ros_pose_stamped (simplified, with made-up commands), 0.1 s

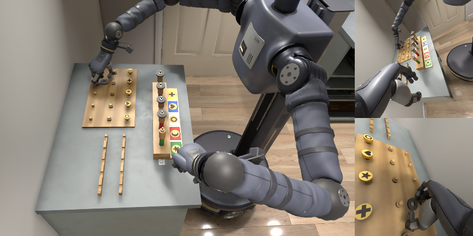R 644 -202 3, 0 0 -100, 75 67 -1, 27, tips 16 18 107, 16 76 108, 6 43 74, -10 40 66, -21 39 60. L 415 390 204, 0 0 -100, -21 98 0, 31, tips 15 -24 124, 24 -70 125, 6 -70 125, -10 -40 66, -21 -39 60. Base. Camera 571 695 829, -19 -61 -77, -98 21 8
right_pose: {position: {x: 0.6438, y: -0.2018, z: 0.0029}, orientation: {x: -0.408, y: -0.913, z: 0.002, w: 0.001}}
right_gripper: {position: 0.0267}
right_thumb: {thumb_x: 0.0163, thumb_y: 0.0177, thumb_z: 0.1068}
right_index: {index_x: 0.0163, index_y: 0.0755, index_z: 0.1079}
right_middle: {middle_x: 0.0062, middle_y: 0.0434, middle_z: 0.0739}
right_ring: {ring_x: -0.0098, ring_y: 0.0404, ring_z: 0.0659}
right_little: {little_x: -0.0209, little_y: 0.0387, little_z: 0.0600}
left_pose: {position: {x: 0.4145, y: 0.3897, z: 0.2036}, orientation: {x: -0.105, y: 0.994, z: 0.001, w: 0.001}}
left_gripper: {position: 0.0307}
left_thumb: {thumb_x: 0.0149, thumb_y: -0.0239, thumb_z: 0.1245}
left_index: {index_x: 0.0241, index_y: -0.0695, index_z: 0.1254}
left_middle: {middle_x: 0.0061, middle_y: -0.0697, middle_z: 0.1251}
left_ring: {ring_x: -0.0097, ring_y: -0.0403, ring_z: 0.0658}
left_little: {little_x: -0.0214, little_y: -0.0386, little_z: 0.0597}
base: {forward: 0.0000, left: 0.0000, turn_left: 0.000}

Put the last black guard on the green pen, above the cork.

right_pose: {position: {x: 0.6439, y: -0.2017, z: -0.0026}, orientation: {x: -0.408, y: -0.913, z: 0.002, w: 0.001}}
right_gripper: {position: 0.0272}
right_thumb: {thumb_x: 0.0167, thumb_y: 0.0183, thumb_z: 0.1069}
right_index: {index_x: 0.0163, index_y: 0.0756, index_z: 0.1078}
right_middle: {middle_x: 0.0063, middle_y: 0.0432, middle_z: 0.0735}
right_ring: {ring_x: -0.0098, ring_y: 0.0405, ring_z: 0.0653}
right_little: {little_x: -0.0211, little_y: 0.0392, little_z: 0.0597}
left_pose: {position: {x: 0.4144, y: 0.3898, z: 0.2036}, orientation: {x: -0.105, y: 0.994, z: 0.001, w: 0.001}}
left_gripper: {position: 0.0302}
left_thumb: {thumb_x: 0.0155, thumb_y: -0.0238, thumb_z: 0.1240}
left_index: {index_x: 0.0241, index_y: -0.0693, index_z: 0.1254}
left_middle: {middle_x: 0.0061, middle_y: -0.0697, middle_z: 0.1250}
left_ring: {ring_x: -0.0098, ring_y: -0.0400, ring_z: 0.0652}
left_little: {little_x: -0.0207, little_y: -0.0394, little_z: 0.0588}
base: {forward: -0.0001, left: 0.0000, turn_left: 0.000}
